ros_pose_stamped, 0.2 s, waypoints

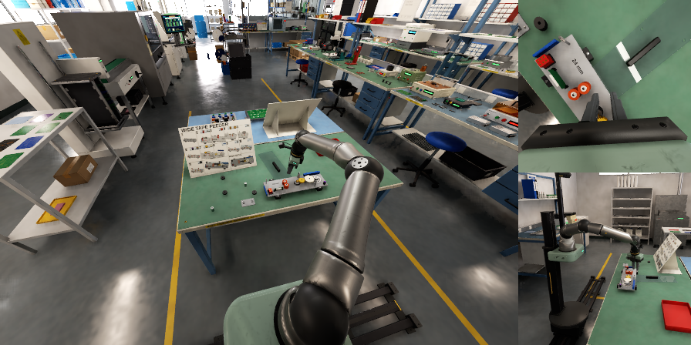R 673 -190 892, 8 15 -98, 90 -43 1, 21. Base. Camera 12 132 1566, 70 -16 -70, -22 -98 0
pose: {position: {x: 0.6733, y: -0.1904, z: 0.8925}, orientation: {x: -0.843, y: -0.530, z: -0.076, w: 0.044}}
gripper: {position: 0.0209}
base: {forward: 0.0000, left: 0.0000, turn_left: 0.000}

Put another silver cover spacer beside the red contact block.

pose: {position: {x: 0.6764, y: -0.1419, z: 0.8940}, orientation: {x: -0.833, y: -0.549, z: -0.059, w: 0.036}}
base: {forward: 0.0000, left: -0.0002, turn_left: 0.000}
